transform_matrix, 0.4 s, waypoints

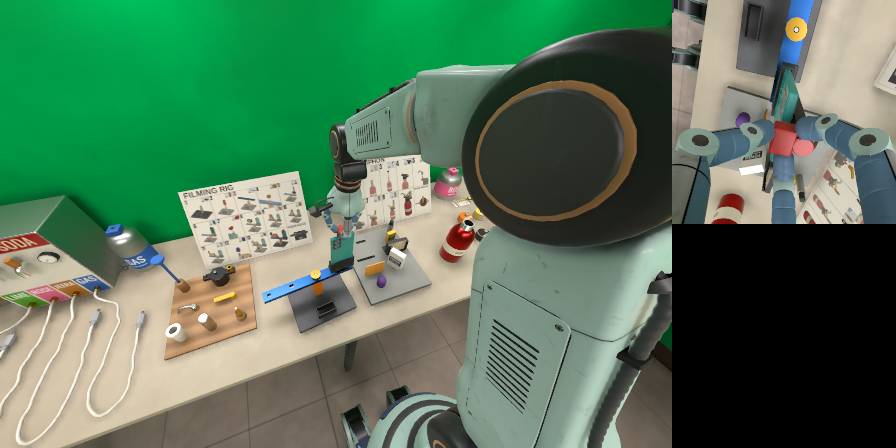R 436 32 1068, 0 5 -100, 98 -19 -1, 20, tips 0 -16 145, 17 9 146, -16 9 146. Base. Head -19 46. Camera 49 184 1520, 66 -23 -72, -32 -95 0
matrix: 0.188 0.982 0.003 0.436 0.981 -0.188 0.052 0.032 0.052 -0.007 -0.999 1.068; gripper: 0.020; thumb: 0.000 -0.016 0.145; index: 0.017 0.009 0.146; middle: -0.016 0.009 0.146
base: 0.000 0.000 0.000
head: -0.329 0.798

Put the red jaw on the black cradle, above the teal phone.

matrix: 0.188 0.982 0.002 0.436 0.981 -0.188 0.052 0.032 0.051 -0.008 -0.999 1.068; gripper: 0.016; index: 0.016 0.009 0.145; middle: -0.015 0.009 0.145
